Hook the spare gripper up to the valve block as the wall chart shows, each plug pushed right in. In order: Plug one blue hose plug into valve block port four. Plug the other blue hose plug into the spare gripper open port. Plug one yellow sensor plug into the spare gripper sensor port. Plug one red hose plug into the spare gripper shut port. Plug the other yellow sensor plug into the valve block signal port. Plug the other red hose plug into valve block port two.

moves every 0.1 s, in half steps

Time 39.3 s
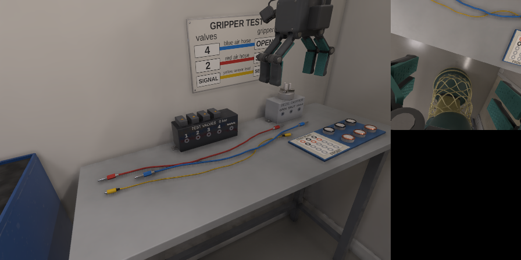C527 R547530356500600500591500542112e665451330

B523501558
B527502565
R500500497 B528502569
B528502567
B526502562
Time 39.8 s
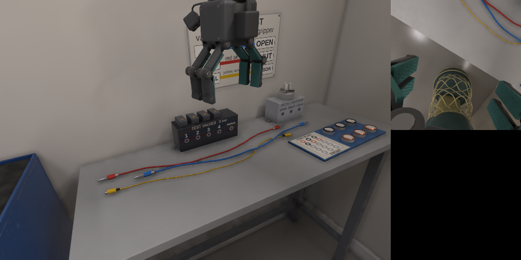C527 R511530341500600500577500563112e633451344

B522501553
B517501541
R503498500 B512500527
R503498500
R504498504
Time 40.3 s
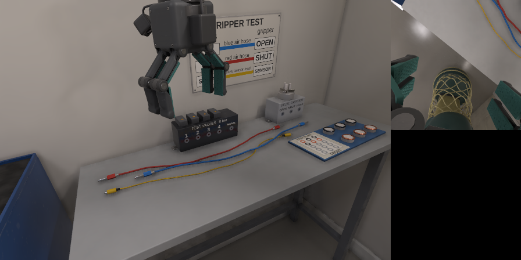C527 R496530332501600500570500571112e614451349

hold
R501500499
hold
hold
hold
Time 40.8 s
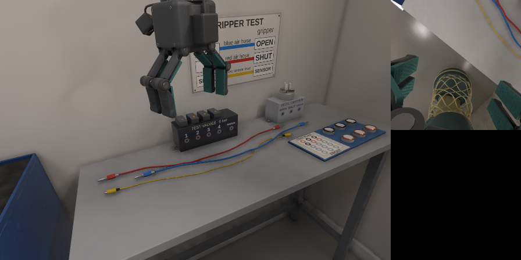C527 R497530332500600500570500571112e614451349

hold
hold
R486516517500490500460
R474534537500480500460
R462554555500470500460
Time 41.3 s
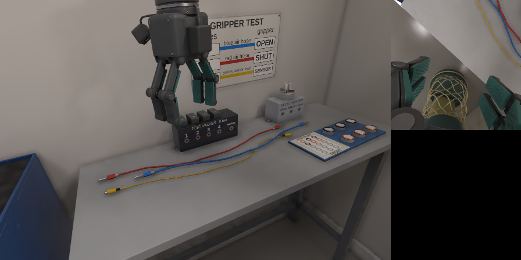C527 R493535337500600500563500578075e611453352

R453564564500464500460e455552556
R452568565500462500475e450560561
R452568568500462500500e453560555
R452568568501462501500e455562551
R452570568501462501500
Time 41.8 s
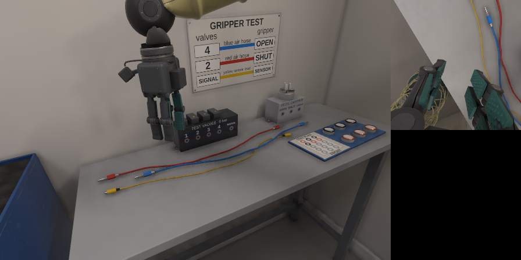C527 R480554355501600500531500595044e598469367

R452570568501462501500
R452570568501460501500
R450568566500460503500
R452570568500462503500e456576538
R452570568501462501500e458578534
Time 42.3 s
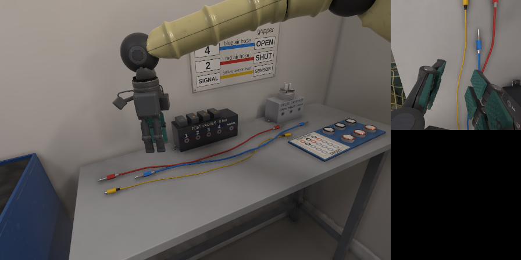C527 R467573373500600499495501600044e586488377

R453572566501462501500e455578528
R457572559501464501500e459572521
R465574549501466501500e463568517
R476566532501474501500e476552513
R487550516501484501500e487534510
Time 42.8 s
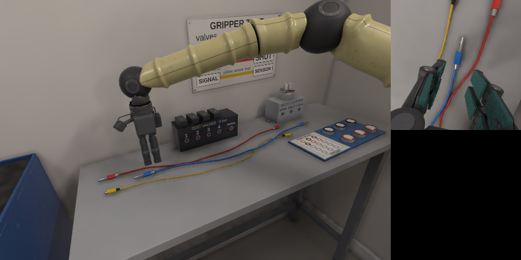C527 R458592386501600499467501594044e576507383

R496526504501492501500
hold
hold
hold
hold
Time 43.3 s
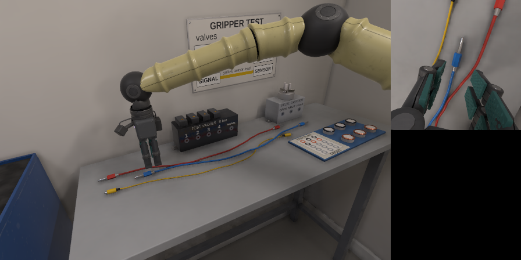C527 R458594386500600500465500594044e575509384

R500518494500496500480
R500536489500492500500
R500542489
R501534493501496501500
R503522494
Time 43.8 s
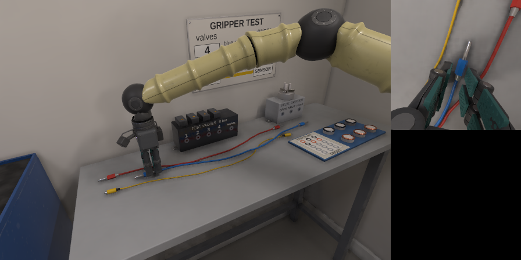C527 R458602384500600500460500592024e574511384

R503514494500496500500
R503510497
R501510499
R500508500
hold
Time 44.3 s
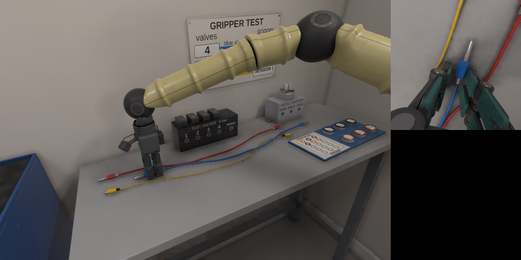C527 R459605384500600500459500591024e574512385

hold
R500500500500500500476
hold
hold
hold
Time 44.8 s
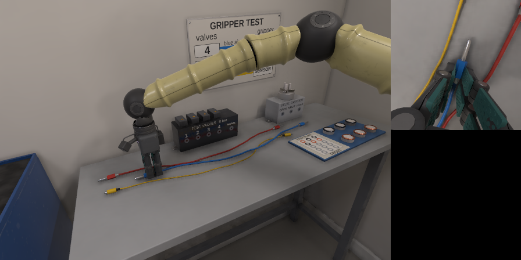C527 R458605384500600500459500591014e574512385

hold
R501480499500506500500
R506454500500516500500e513478499
R528442509500532500500
R561450521500548500500
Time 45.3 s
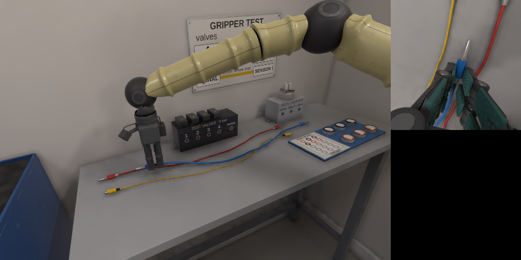C527 R463596385500600500476500597014e577507385

R588468531500558500500
R602484537499562499500e585444528
R605496540499562499500e586450527
R605500540499562499500e583452521
R606500538499562499500e582452514
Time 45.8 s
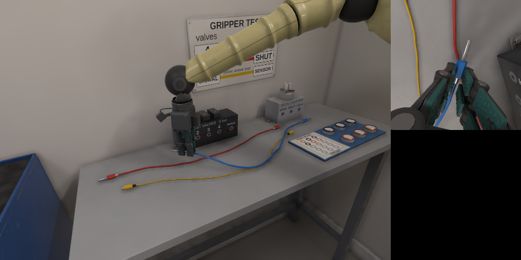C527 R490593395499600500533500594014e600491391

R606498538499562499500e582452509
R606500538499562499500e581454504
R605500537500562497500e576458500
R603500538500562497500e575460496
R600498538500560497500e572462493
